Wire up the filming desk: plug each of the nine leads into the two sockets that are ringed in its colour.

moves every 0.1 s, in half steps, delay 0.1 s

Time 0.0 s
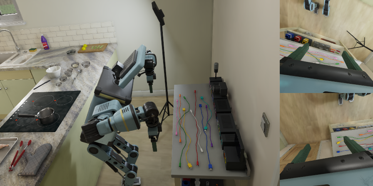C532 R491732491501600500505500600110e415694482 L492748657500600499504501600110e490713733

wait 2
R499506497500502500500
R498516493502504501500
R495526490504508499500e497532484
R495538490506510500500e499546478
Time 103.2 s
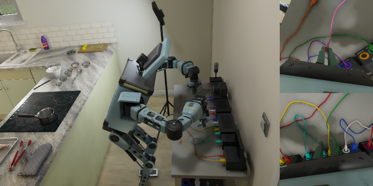C532 R578789579514599498514500599020e520741522 L584792688502600495589501546010e540744755

L566500586502422501500e489492513
L567500594500424500500e489490513
R500500500 L571502596501428498500e496496505
L571516585501438498500e506500494
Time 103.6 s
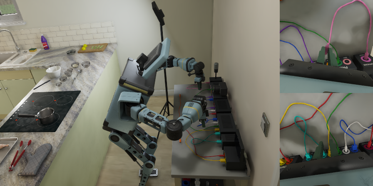C532 R577789579514599498514500599020e520741522 L599792706504600497548501588011e537742758

L567528565501452498500
L552534534503472499500
L533534509
L516522497
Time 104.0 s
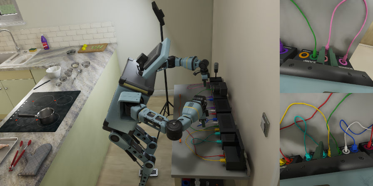C532 R577789580514599498514500599020e520741522 L613797721505600498513501599011e540743755

L505508497
L501502498
hold
hold
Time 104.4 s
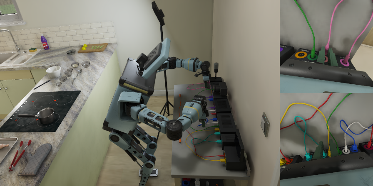C532 R577789580514599498514500599020e520741522 L615800720505600499513500599011e541745753

hold
L507500498
L512500496498500499500
L514500496
L513500500
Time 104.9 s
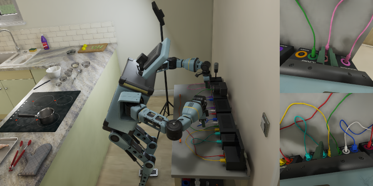C532 R577789579514599498514500599020e520741522 L616800720505600498513501599011e542745752

L511498499
L515498499
L520498498
L527500496
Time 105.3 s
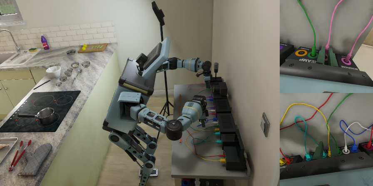C532 R577789580514599498514500599020e520741522 L617800720503600498513501599011e543745750

L533500496
L539500496499500489500
L546502494
L551502494499498483500
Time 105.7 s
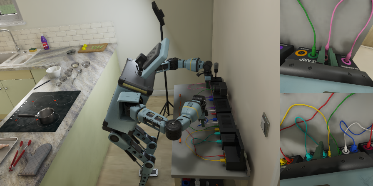C532 R576788580514599498514500599020e520741522 L617800720500600499514501599011e545745747

L553502494499498478500
L511508499499500502500 B500500500
hold
hold
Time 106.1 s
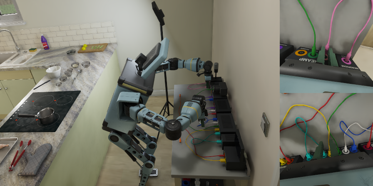C532 R576788580514599498514500599020e520741522 L617799720498600499514501599011e546745746

hold
hold
L509498499
L507498498
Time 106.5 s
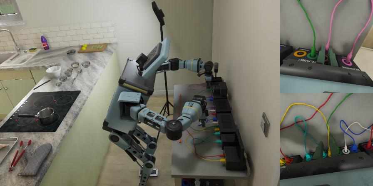C532 R577789580514599498514500599020e520741522 L617801720496600499514501599011e546745746

L503498499
hold
L500500500
L498500499501500496500
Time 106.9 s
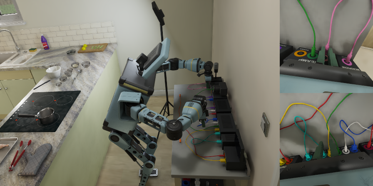C532 R577789580514599498514500599020e520741522 L617801720498600499514501599011e545745747

L489496501499500489500
L480494502499500485500
L482494502498500489500
hold
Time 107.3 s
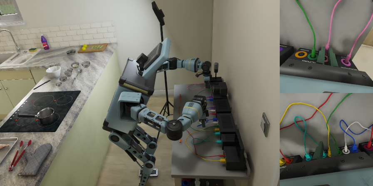C532 R577789580514599498514500599020e520741522 L615800720505600499514500599011e541745752

L498500499500500500500
L500502500
hold
hold
